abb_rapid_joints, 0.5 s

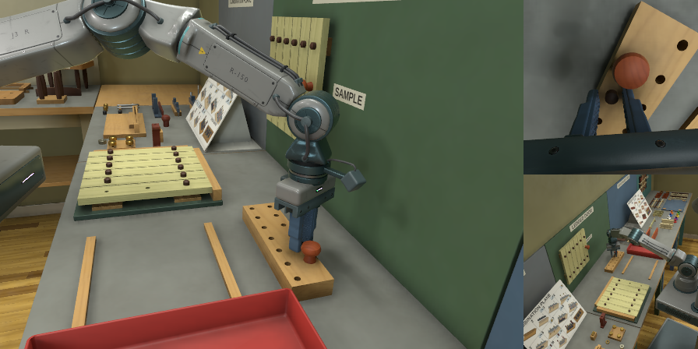R joints -8 67 -37 59 38 65 20, 726 -106 855, 0 -1 -100, -73 -68 0, 25. Torso joints 526. Base. Camera 581 -662 1212, 11 92 -38, 99 -10 5
MoveAbsJ [-7.7,66.9,-37.4,58.5,37.5,65.0,20.4], vmax, fine, tool0;
g_MoveTo 25.4;
Set_torso [526.4];
Set_base [0.0,0.0,0.0];

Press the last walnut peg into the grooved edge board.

MoveAbsJ [-7.8,66.8,-37.4,58.8,37.5,64.8,20.3], vmax, fine, tool0;
g_MoveTo 0.4;
